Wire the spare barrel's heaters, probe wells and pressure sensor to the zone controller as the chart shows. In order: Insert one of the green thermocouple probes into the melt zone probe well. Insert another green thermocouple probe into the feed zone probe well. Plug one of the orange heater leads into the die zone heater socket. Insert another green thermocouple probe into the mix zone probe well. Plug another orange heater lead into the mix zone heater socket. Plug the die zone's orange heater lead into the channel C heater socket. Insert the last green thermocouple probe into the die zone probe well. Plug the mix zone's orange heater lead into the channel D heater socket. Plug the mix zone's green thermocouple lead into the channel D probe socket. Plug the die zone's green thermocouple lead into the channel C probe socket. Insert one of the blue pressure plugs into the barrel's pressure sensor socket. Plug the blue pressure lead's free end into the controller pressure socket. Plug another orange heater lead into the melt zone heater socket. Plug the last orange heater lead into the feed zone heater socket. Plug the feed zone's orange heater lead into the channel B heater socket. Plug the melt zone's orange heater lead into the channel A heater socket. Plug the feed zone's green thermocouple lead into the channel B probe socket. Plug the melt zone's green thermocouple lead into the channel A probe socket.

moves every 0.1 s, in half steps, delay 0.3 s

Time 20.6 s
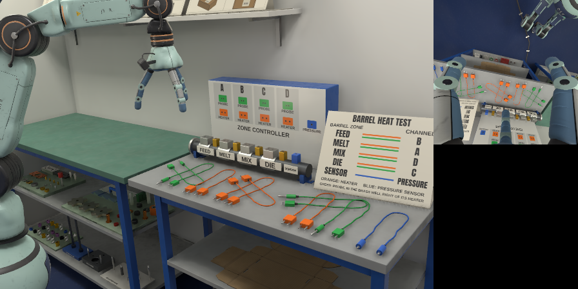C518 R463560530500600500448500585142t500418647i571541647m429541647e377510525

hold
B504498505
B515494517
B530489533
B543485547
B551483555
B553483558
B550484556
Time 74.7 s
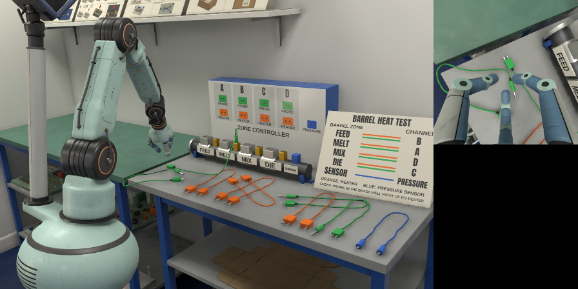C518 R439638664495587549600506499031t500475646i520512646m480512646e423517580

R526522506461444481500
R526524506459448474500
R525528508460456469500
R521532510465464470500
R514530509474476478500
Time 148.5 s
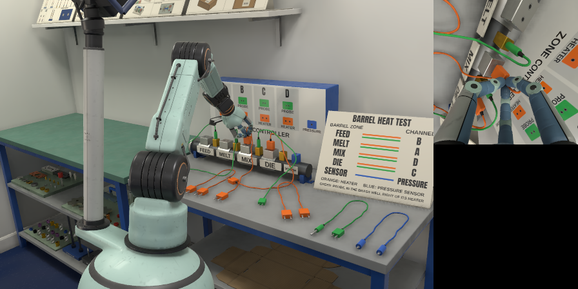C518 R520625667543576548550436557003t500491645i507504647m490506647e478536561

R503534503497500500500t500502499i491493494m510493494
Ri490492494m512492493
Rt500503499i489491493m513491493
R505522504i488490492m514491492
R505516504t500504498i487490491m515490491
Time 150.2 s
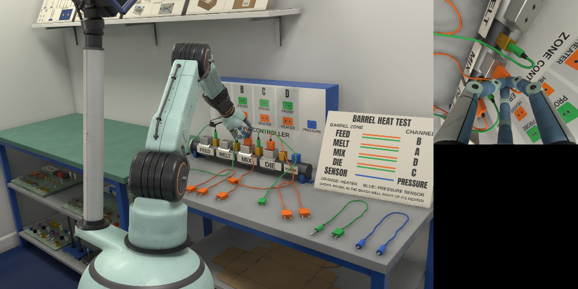C518 R520627666543577548550436558001t500492645i507503646m491503646e478536561

Ri505503500m495503500
hold
hold
hold
R495494496
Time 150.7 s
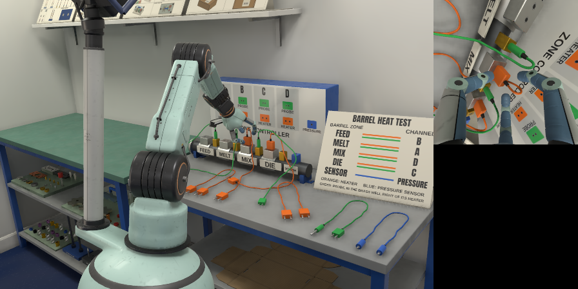C518 R520627667543577548550436558049t500467647i528516647m472516647e478536562

R491484492
R482468482
R474456469499502502500
R468454454499506507500
R467464443497512516500
R471482436495524533500
R477504435494534547500
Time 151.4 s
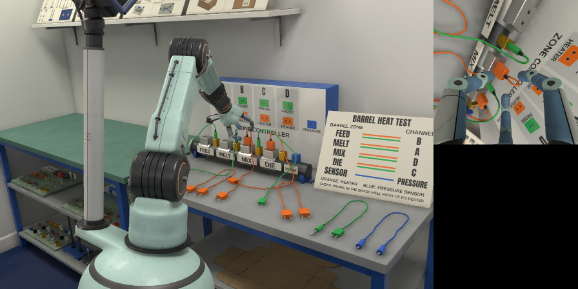C518 R516619661543577547551436557049t500467647i528516647m472516647e476528554

R486518443495542559500
R493524449495544561500
R498526456496544563500
R500528460498546564500
R502530464499546565500
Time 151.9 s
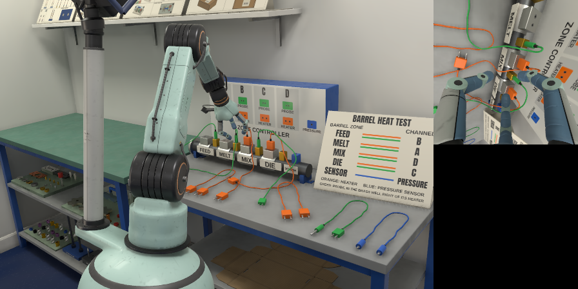C518 R509618645522591535585464539050t500467647i528516647m472517647e478523546

R502532467502546565500
R503534469503544564500
R505536470505544565500
R505536473508546562500
R504538474506548561500
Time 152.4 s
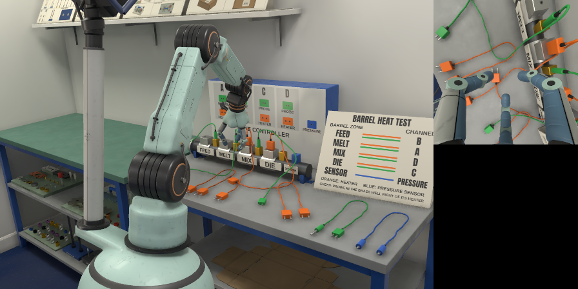C518 R508626634482592534598519498050t500467647i528516647m472517647e487525545

R502542476507548559500
R503550479507548556500
R504556483504544548500
R503560487501536538500
R499550492500522524500
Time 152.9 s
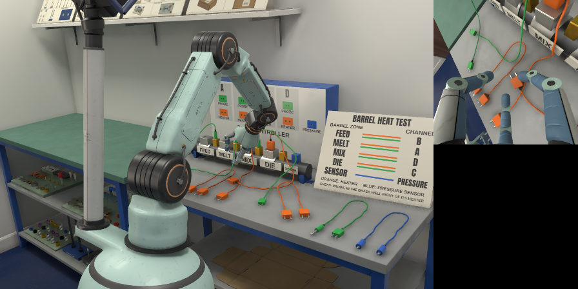C518 R508635628456573552568565466050t500467647i528516647m472517647e497529544

R498536496500510513500
R498520499499504504500
hold
hold
hold
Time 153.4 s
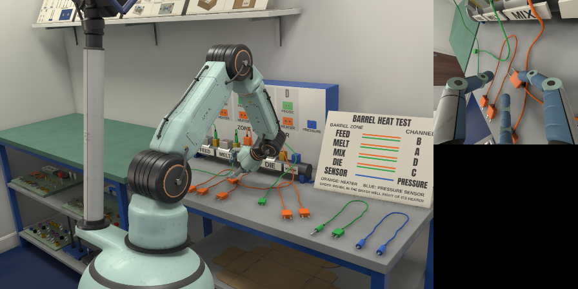C518 R508648625452558566534581453050t500467647i528516647m472517647e506539548

R491504513
R482510527
R476514534497502500500
R476516534
R483518525
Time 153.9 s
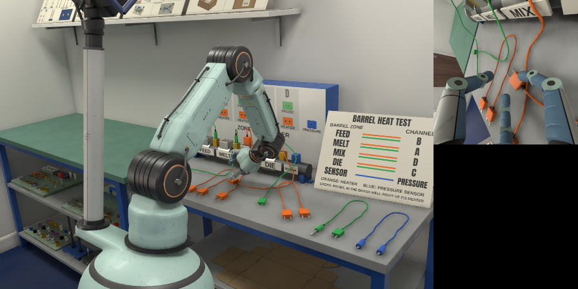C518 R507649627452559566534581452050t500467647i528516647m472517647e505539549

R492522512
R499522502
R504518495
R509510489
R510502485
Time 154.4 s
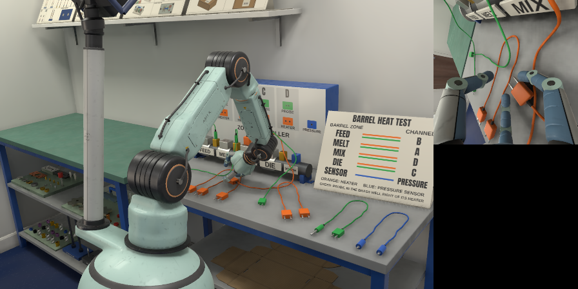C518 R502655633453559565534580451050t500467647i528516647m472517647e504544555

R512500484
R512500484
R512500484498500499500
R509500487
R507500492
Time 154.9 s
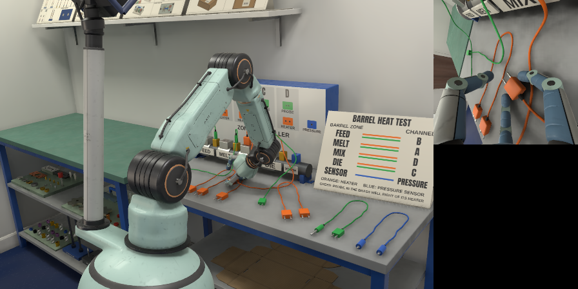C518 R505656630453559565534580451050t500467647i528516647m472517647e506544553

hold
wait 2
R499502502
R499502502503500500500t500505500i496497500m505497500
R499504502
R500504500t500505500i495497500m505497500
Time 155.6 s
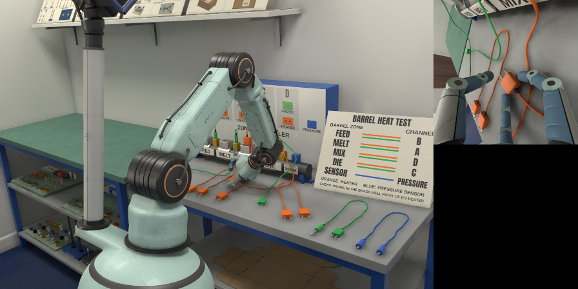C518 R506656628453560565534580451049t500467647i528516647m472517647e507544552

R500504500t500505500i495498500m505497500
R500506500t500505500i495498500m505497500
Rt500505500i495498500m505497500
R500504500t500505500i500501500m500500499
R500504500t500505500
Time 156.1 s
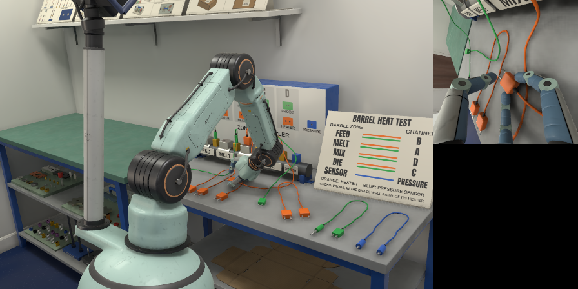C518 R506657628453559566534581452036t500475647i523513647m477513647e507545553

Rt500505500m500502499
Rt500505500
Rt500505500
Rt500505500
Rt500505500
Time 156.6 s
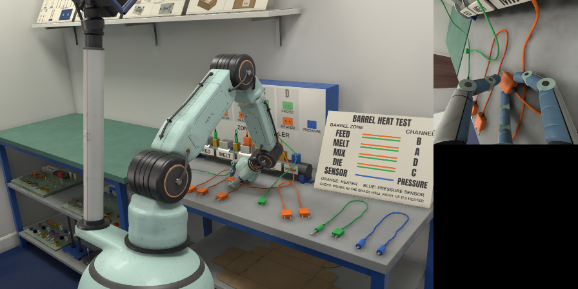C518 R506658628453559566534581452030t500482647i522511647m477511646e507545553

Rt500505500
Rt500505500
Rt500505500
Rt500505500
Rt500506500
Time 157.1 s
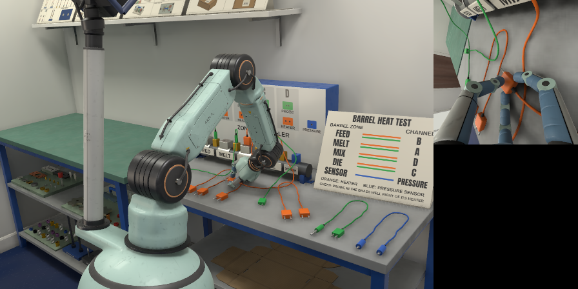C518 R506658628453559566534581452024t500491647i522511647m477512646e507545553

R500504500t500503498i496500499m504500499
Rt500506496i490496497m509496497
Rt500507496
Ri490496496m509496497
R500502500t500508496i489496496m510496497
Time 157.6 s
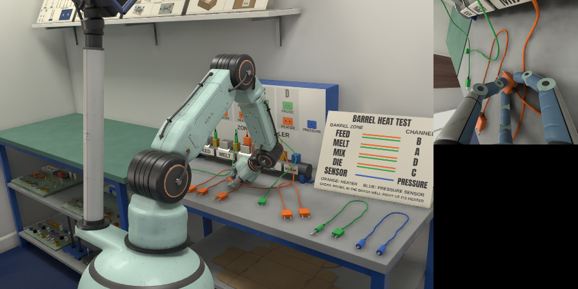C518 R506658628453559566534581452021t500495647i522511646m478512646e507545553

R500500500t500509495i488496495m511495496
R500494500t500510495i487495495m513495495
R500488500t500510494i486494494m514494494
R500482500
R500476500
R500474500
R500484500
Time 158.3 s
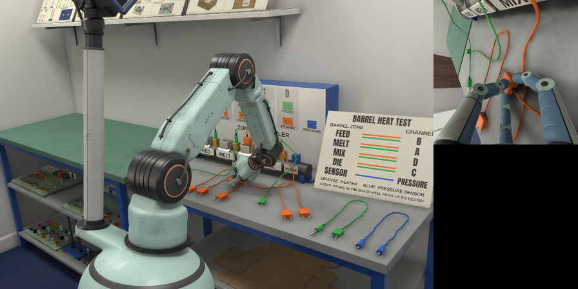C518 R506656628453559566534581452017t500499645i521510646m479512646e507543552

R500494500
hold
hold
R499484502500502497500t500509495i483492492m517491492
R499464504498506496500t500514491i477488487m523488488
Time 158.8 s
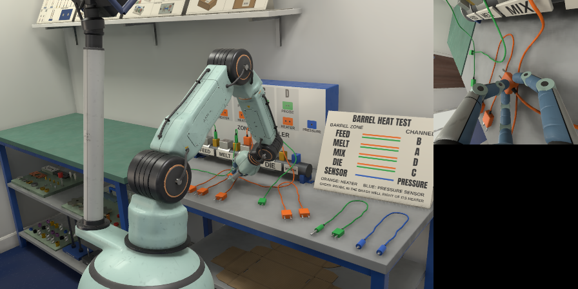C518 R506652628453559566534581452016t500499645i521510646m479512646e505541551

R498436511495514490500t500515491i476488487m524487487
R499414520492524485500t500515490i475487486m524487486
R500402531487536484500i474487485m525486485
R505402544487548484500t500515490m526486485
R511408557492558485500t500516489i473486484m527485484
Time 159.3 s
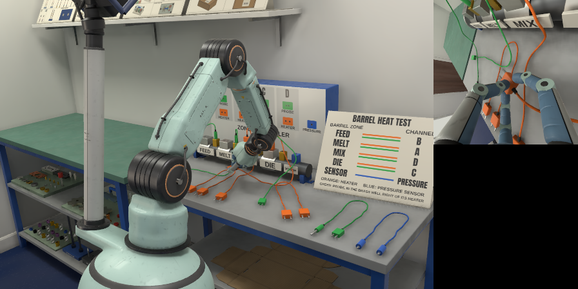C518 R507642630462563567535577447015t500500644i520510646m479511646e501534548

R513418564498562490500i472486483m528485483
R516440558502554494500t500517488i471485482m529484482
R515464547505542497500t500518487i470485481m530484481
R514474541507536498500i469485480m531484480
R514478539506534500500t500519486i468484479m532483479
